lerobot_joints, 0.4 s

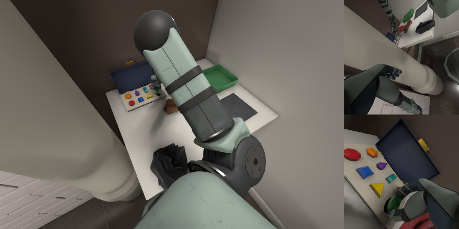R joints 129 0 -39 103 -33 8 3, 542 -381 41, 0 1 -100, 98 -20 0, 33, tips 13 8 105, 20 54 106, 5 54 106, -8 35 51. L joints 102 107 121 137 83 -41 -100, 270 329 164, 1 0 -100, -58 82 -1, 81, tips 13 10 103, 18 -89 104, 3 -90 105, -11 -90 102. Torso joints 669. Base. Head -46 54. Camera 104 -51 552, 41 -42 -81, -72 -70 0
{"right_j1.pos": 128.7, "right_j2.pos": -0.4, "right_j3.pos": -39.0, "right_j4.pos": 102.5, "right_j5.pos": -33.0, "right_j6.pos": 8.4, "right_j7.pos": 2.9, "right_grip.pos": 41, "right_thumb_x.pos": 12.9, "right_thumb_y.pos": 8.1, "right_thumb_z.pos": 104.7, "right_index_x.pos": 20.5, "right_index_y.pos": 54.2, "right_index_z.pos": 105.5, "right_middle_x.pos": 5.3, "right_middle_y.pos": 54.0, "right_middle_z.pos": 105.5, "right_ring_x.pos": -8.5, "right_ring_y.pos": 34.6, "right_ring_z.pos": 51.1, "left_j1.pos": 102.5, "left_j2.pos": 106.7, "left_j3.pos": 120.9, "left_j4.pos": 136.9, "left_j5.pos": 82.6, "left_j6.pos": -41.4, "left_j7.pos": -99.7, "left_grip.pos": 100, "left_thumb_x.pos": 12.6, "left_thumb_y.pos": 10.3, "left_thumb_z.pos": 103.3, "left_index_x.pos": 17.7, "left_index_y.pos": -89.0, "left_index_z.pos": 104.3, "left_middle_x.pos": 3.4, "left_middle_y.pos": -89.5, "left_middle_z.pos": 105.3, "left_ring_x.pos": -10.5, "left_ring_y.pos": -90.1, "left_ring_z.pos": 102.1, "t1.pos": 668.9, "forward.pos": 0.0, "left.pos": 0.0, "turn_left.pos": 0.0, "pan.pos": -45.7, "tilt.pos": 54.3}

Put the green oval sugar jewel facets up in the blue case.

{"right_j1.pos": 128.0, "right_j2.pos": -0.3, "right_j3.pos": -38.7, "right_j4.pos": 102.2, "right_j5.pos": -32.4, "right_j6.pos": 8.8, "right_j7.pos": 3.5, "right_grip.pos": 23, "right_thumb_x.pos": 13.2, "right_thumb_y.pos": 14.1, "right_thumb_z.pos": 104.5, "right_index_x.pos": 20.1, "right_index_y.pos": 51.7, "right_index_z.pos": 104.9, "right_middle_x.pos": 5.2, "right_middle_y.pos": 50.6, "right_middle_z.pos": 104.1, "right_ring_x.pos": -8.4, "right_ring_y.pos": 34.7, "right_ring_z.pos": 51.0, "left_j1.pos": 102.5, "left_j2.pos": 106.7, "left_j3.pos": 120.9, "left_j4.pos": 136.8, "left_j5.pos": 82.6, "left_j6.pos": -41.4, "left_j7.pos": -99.7, "left_grip.pos": 100, "left_thumb_x.pos": 12.6, "left_thumb_y.pos": 10.3, "left_thumb_z.pos": 103.3, "left_index_x.pos": 17.7, "left_index_y.pos": -89.0, "left_index_z.pos": 104.3, "left_middle_x.pos": 3.4, "left_middle_y.pos": -89.5, "left_middle_z.pos": 105.3, "left_ring_x.pos": -10.5, "left_ring_y.pos": -90.1, "left_ring_z.pos": 102.1, "t1.pos": 668.9, "forward.pos": -0.2, "left.pos": -0.1, "turn_left.pos": 0.0, "pan.pos": -45.7, "tilt.pos": 54.3}
